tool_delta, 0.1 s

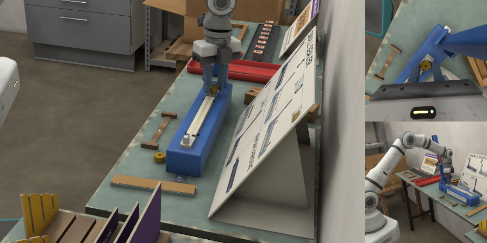R 98 507 1134, -1 100 0, 88 0 47, 30. Base. Camera 592, 2 47 88, 100 -4 0

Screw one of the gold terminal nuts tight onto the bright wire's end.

R501498500500500533490 B500500500
